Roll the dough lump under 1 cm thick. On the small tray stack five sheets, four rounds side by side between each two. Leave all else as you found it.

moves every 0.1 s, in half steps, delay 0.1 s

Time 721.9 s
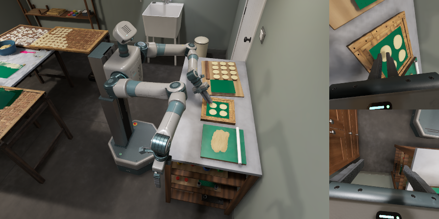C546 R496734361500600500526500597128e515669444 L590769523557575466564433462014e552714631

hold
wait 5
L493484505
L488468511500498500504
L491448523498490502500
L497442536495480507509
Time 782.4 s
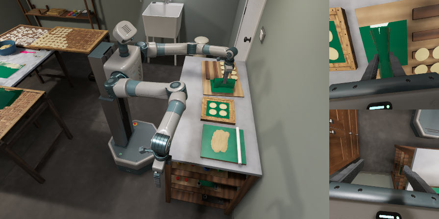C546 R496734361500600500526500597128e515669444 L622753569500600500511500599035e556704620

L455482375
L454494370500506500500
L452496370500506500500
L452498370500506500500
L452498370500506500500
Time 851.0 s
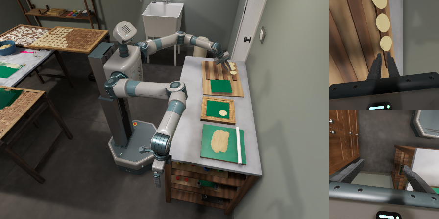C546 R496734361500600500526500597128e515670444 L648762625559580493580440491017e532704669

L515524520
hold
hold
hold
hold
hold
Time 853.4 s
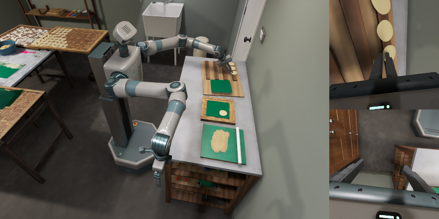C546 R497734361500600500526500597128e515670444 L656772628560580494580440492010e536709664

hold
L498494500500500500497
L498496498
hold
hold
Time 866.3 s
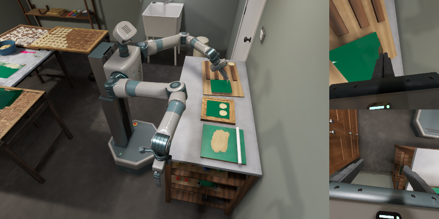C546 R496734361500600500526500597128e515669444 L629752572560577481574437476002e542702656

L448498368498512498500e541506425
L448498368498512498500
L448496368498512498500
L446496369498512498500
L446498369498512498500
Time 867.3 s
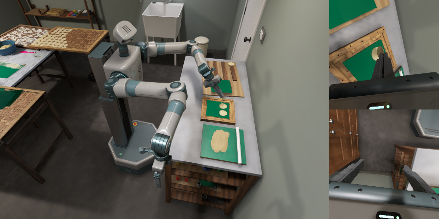C546 R496734361500600500526500597128e515669444 L607752517559575470567434466002e556704620

L446516394498510498500
L446536424498508498500
L442546470
L436546507
L440546528
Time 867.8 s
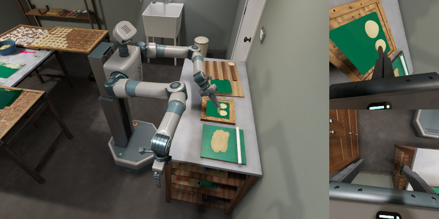C546 R496734361500600500526500597128e515669444 L596758500558574466564433462002e557709608

L445544531
L458542526
L469536520
L480526511e497512506
L489512507500500500512
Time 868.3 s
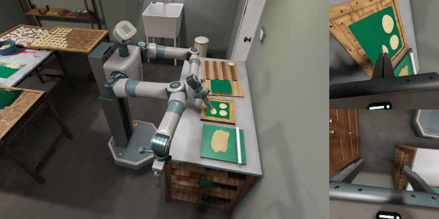C546 R496734361500600500526500597128e515669444 L586767505557574466564433462002e555715613

L495502503
hold
hold
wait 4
L499498504
hold
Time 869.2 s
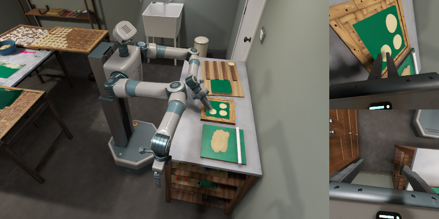C546 R496734361500600500526500597128e515669444 L586768505557574466564433462014e556715613

hold
hold
L493484507
L490468515
L492450539500498500500
L502442571500496500500
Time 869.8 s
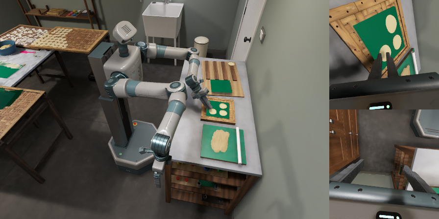C546 R496734361500600500526500597128e515669444 L585765507557574466564433462014e556713615

L523456608502492502500
L544474633502490502500
L560492648502488502500
L565498655500488502500e456484629
L565502655500488502500
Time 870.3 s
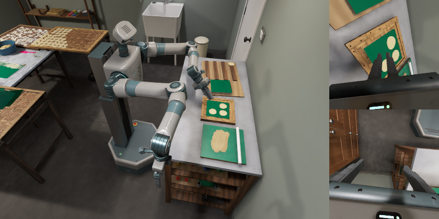C546 R496734361500600500526500597128e515669444 L593759530559575470567434465014e550708638

L565500657500488502500
L565500655502488502500
L567500655502486502500
L565500655502486502500
L567500655502486502500e444482581
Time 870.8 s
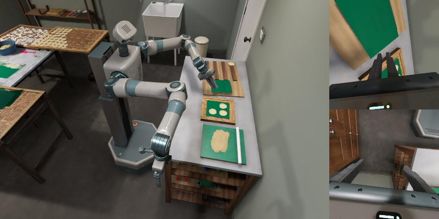C546 R496734361500600500526500597128e515669444 L607759562560576475571436471014e539705661

L565500655502488502500
L565500655500488502500
L565500655500488502500
L566500653502488502500
L566500653502488502500
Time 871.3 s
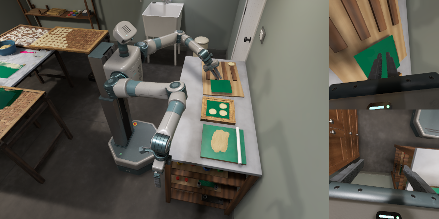C546 R496734361500600500526500597128e515669444 L620760591560578480574437477014e529703673

L564498652502486500500
L565498655502486500500e479490521
L563498654502486500500
L565498655502488502500
L564498652502488502500
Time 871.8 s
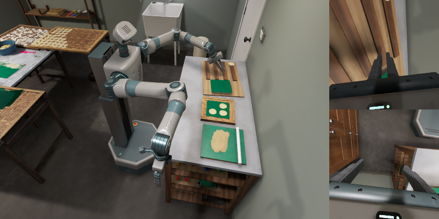C546 R496734361500600500526500597128e515670444 L636760626560579487577439484014e522701680

L566498653502488500500
L564500650502486500503
L563508642502488500500e533508468
L559516625502488500500e544506458
L546526587e540514457
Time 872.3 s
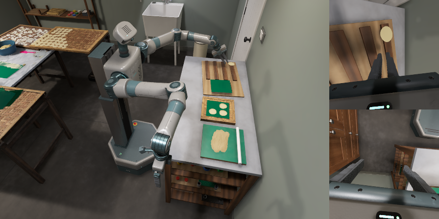C546 R496733361500600500526500597128e515669444 L650761657559580492579440490014e526702677

L532530549e531518464
L516524518
hold
hold
hold
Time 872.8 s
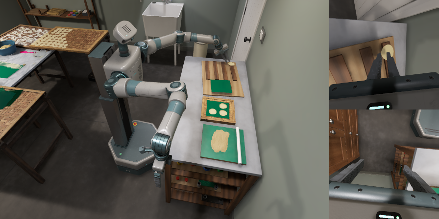C546 R497734361500600500526500597128e515669444 L655766666560580494580440492017e530704673

hold
hold
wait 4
L497494495
hold
hold
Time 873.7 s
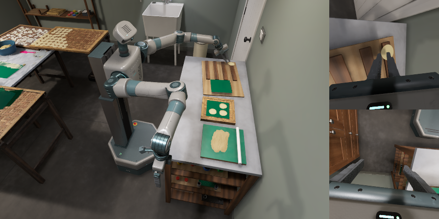C546 R496734361500600500526500597128e515669444 L655766666560580494579440492017e530704673

L496496497
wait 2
L498512498
L499526496
L499532496
L501526496
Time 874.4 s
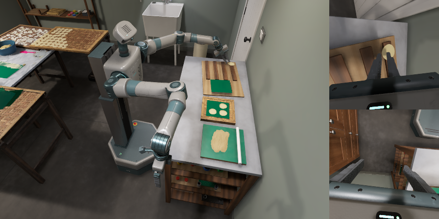C546 R496734361500600500526500597128e515669444 L656770665560580494580440492017e530706672

L504514499
L508506497
L512502498
L515500496500500500496
L510496497
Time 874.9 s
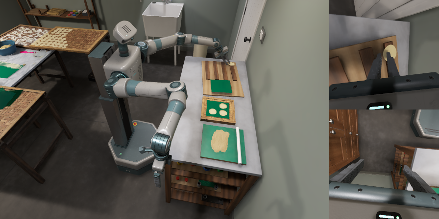C546 R496734361500600500526500597128e515669444 L657772665560580494579440492017e532707670

L504492499500500500497
L500486500
L498486500500498500497
L498488500
L496492497500500500497
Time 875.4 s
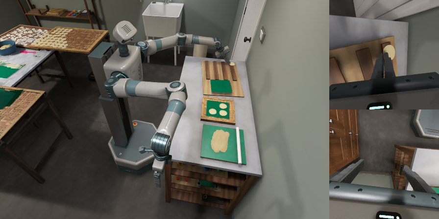C546 R496734361500600500526500597128e515669444 L659771665560580494580440492004e533707668

hold
hold
hold
L498480500
L498460498500500500506
L497426494
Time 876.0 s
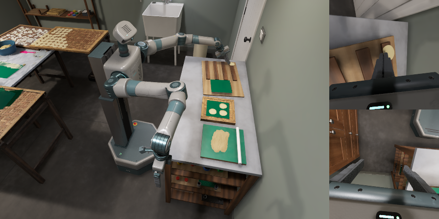C546 R496734361500600500526500597128e515669444 L659770665560580494580440492002e533706668

L490402482
L479406451500504498500e489458519
L465428416500506498500
L455460387500510498500
L451480374498512498500
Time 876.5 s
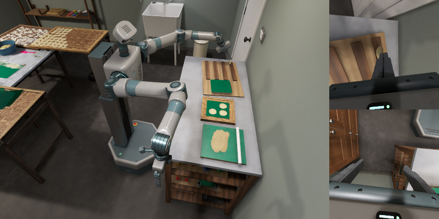C546 R496734361500600500526500597128e515669444 L657755659560580494579440491002e531700672

L450492368498512500500
L448496366498512500500e495498503
L448498364498512500500e503496496
L448498366498512498500
L448496366498512498500
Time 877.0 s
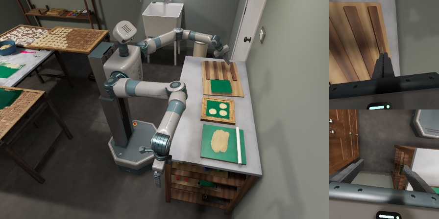C546 R496734361500600500526500597128e515669444 L646752629560579488577438484002e528698675

L448498366498512498500
L448498366498512498500
L448498366498512498500e526500471
L448496366498512500500
L448496366498512500500
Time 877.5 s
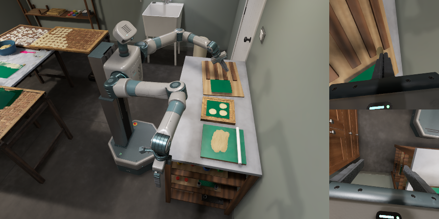C546 R496734361500600500526500597128e515669444 L636752605561578483575437479002e531699672

L448496366500512498500
L448498368500512498500
L448498368498512498500
L448498368498512498500e543504437
L448498368498512498500
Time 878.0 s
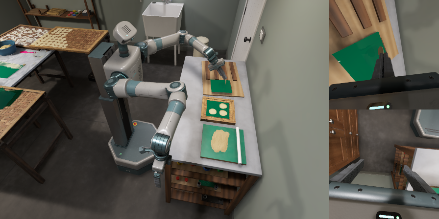C546 R496734361500600500526500597128e515670444 L626752577560577478572436474002e538700663

L448496366498512498500
L448496366498512498500
L450496368498512498500
L448498368498512498500e543504407
L448498368500512498500
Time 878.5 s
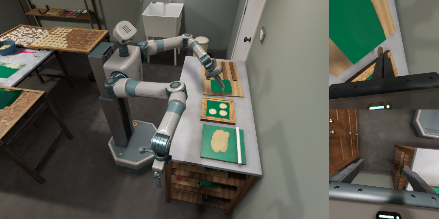C546 R496734361500600500526500597128e515669444 L616752549559576472569435468002e547701648

L448498368500512498500
L449500374500512498500
L448516394498510498500
L446534424
L442546468498504498500
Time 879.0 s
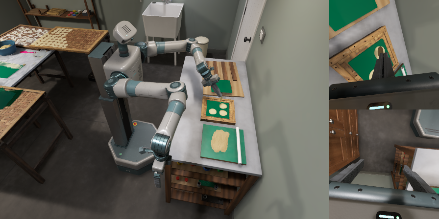C546 R496734361500600500526500597128e515669444 L604754521558575467565434463002e555704626

L437548505
L440546528
L445546531e490524529
L458542526e491522521
L469536518
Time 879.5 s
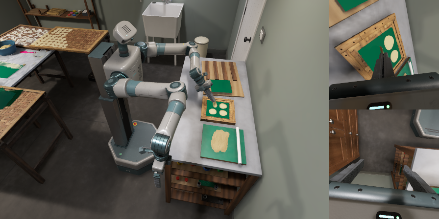C546 R496734361500600500526500597128e515669444 L592764521558574466564433462002e553710630

L480524511
L489512507500500502512
L495502503
L498498502500500500500
hold
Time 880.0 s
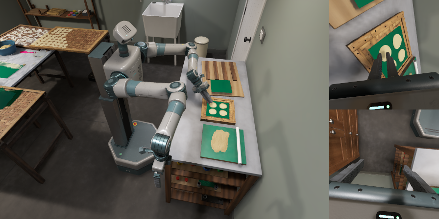C546 R496734361500600500526500597128e515669444 L589768523557574466564433462014e552712631

L498498502
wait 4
L499500504
hold
L499500504
hold
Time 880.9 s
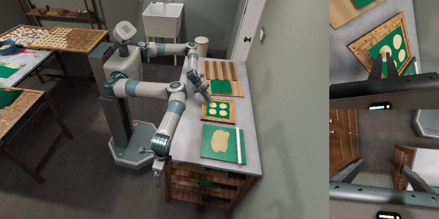C546 R496734361500600500526500597128e515669444 L589768524558574466564433462014e552712631

hold
L493484505
L489468509500498500504
L489450523497490504500
L493442535497480510512
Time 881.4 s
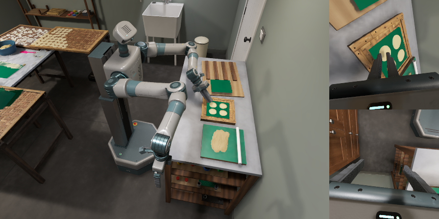C546 R496734361500600500526500597128e515669444 L588764525558575467565433463018e552710632

L509452550492462515500
L522470558489448521508
L534486563488438525500
L540492564486434526509
L540494564486434528500e503492492
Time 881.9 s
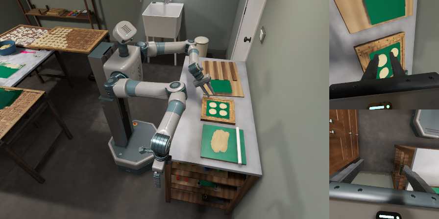C546 R496734361500600500526500597128e515669444 L592758535556580479580441489043e552707634

L539496566486432526509
L539494566486432526500
L538496564488434527509
L538496564488434527500
L536496562488434527508
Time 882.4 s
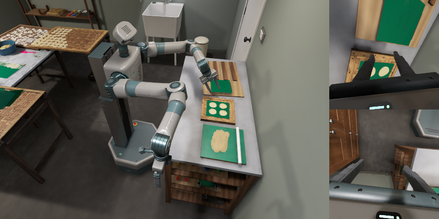C546 R496734361500600500526500597128e515670444 L602758549543590497583461540062e552706634

L536496562486432526500
L534494561486432526509
L534494561486432526500
L534494561486434526509e503492490
L534494559486434526500
